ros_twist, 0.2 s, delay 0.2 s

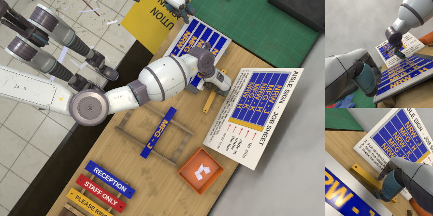R 790 256 26, 11 -23 -97, 99 14 8, 23, tips 21 28 153, 22 88 155, 9 54 93. L 503 425 130, 60 -1 -80, -80 -1 -60, 0, tips 29 -54 100, 26 -60 154, 8 -54 93. Base. Camera 670 -19 1041, -4 6 -100, 83 55 0

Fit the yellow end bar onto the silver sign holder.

right_twist: {linear: {x: -0.001, y: 0.003, z: -0.008}, angular: {x: 0.00, y: 0.00, z: 0.00}}
right_gripper: {position: 0.023}
right_thumb: {thumb_x: 0.000, thumb_y: 0.000, thumb_z: 0.000}
right_index: {index_x: 0.000, index_y: 0.000, index_z: 0.000}
right_middle: {middle_x: 0.000, middle_y: 0.000, middle_z: 0.000}
left_twist: {linear: {x: 0.000, y: 0.000, z: 0.000}, angular: {x: 0.00, y: 0.00, z: 0.00}}
left_gripper: {position: 0.000}
left_thumb: {thumb_x: 0.000, thumb_y: 0.000, thumb_z: 0.000}
left_index: {index_x: 0.000, index_y: 0.000, index_z: 0.000}
left_middle: {middle_x: 0.000, middle_y: 0.000, middle_z: 0.000}
cmd_vel: {linear: {x: 0.000, y: 0.000}, angular: {z: 0.00}}
